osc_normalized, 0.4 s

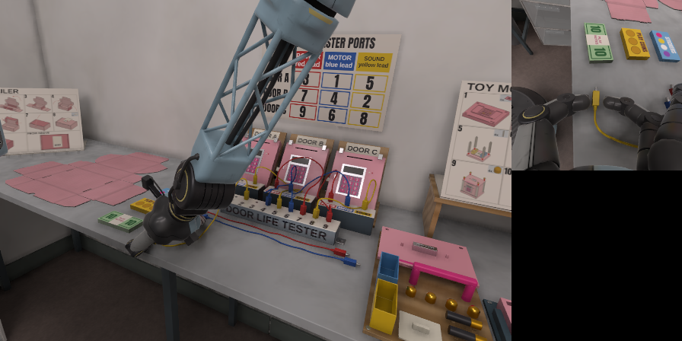R 320 435 12, -36 60 -71, 77 62 14, 20, tips 0 -22 158, 30 125 156, 0 21 160, -30 125 157. Base. Camera 375 -188 402, 27 90 -34, 96 -27 5

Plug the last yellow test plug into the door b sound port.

[0.000, 0.004, -0.018, 0.005, 0.006, 0.000, 0.76, 0.000, 0.017, -0.001, 0.000, 0.000, 0.000, 0.000, -0.013, 0.000, 0.000, 0.000, 0.000, 0.000, 0.000, 0.000]
